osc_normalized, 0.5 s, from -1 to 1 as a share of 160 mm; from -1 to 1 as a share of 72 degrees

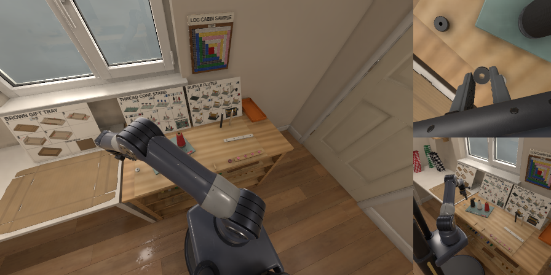R 533 415 836, 16 -8 -98, -50 -87 -1, 24. Base. Camera 14 132 1533, 60 -19 -78, -31 -95 0

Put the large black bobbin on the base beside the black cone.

[-0.176, -0.367, 0.541, 0.003, -0.003, 0.221, 0.70, 0.000, 0.000, 0.000]
